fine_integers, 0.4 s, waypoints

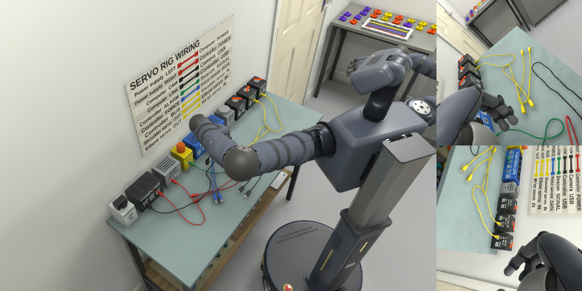R 498 -300 272, 66 -3 -75, 2 100 -2, 9, tips 15 30 124, 15 64 126, 6 43 74, -10 40 66, -21 38 59. L 291 437 221, -1 -1 -100, -55 84 0, 28, tips 15 -26 124, 24 -68 125, 6 -68 125, -10 -40 66, -22 -39 60. Base. Camera -537 738 1172, 65 -22 -73, -33 -95 0
49799,-29984,27179,226,24182,-306,923,1509,2968,12421,1510,6445,12579,634,4338,7397,-1009,3999,6602,-2135,3846,5922,29127,43690,22051,8964,-30020,68,2758,1474,-2554,12414,2365,-6824,12504,603,-6800,12491,-994,-4007,6615,-2158,-3931,5954,0,0,0

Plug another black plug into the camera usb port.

49815,-29943,27188,224,24184,-304,929,1521,2947,12425,1492,6421,12575,626,4362,7393,-1015,3990,6605,-2105,3850,5923,30013,43014,22305,9372,-29942,31,2813,1466,-2552,12415,2371,-6859,12505,627,-6852,12479,-1000,-4069,6588,-2099,-3955,5904,5,0,-4
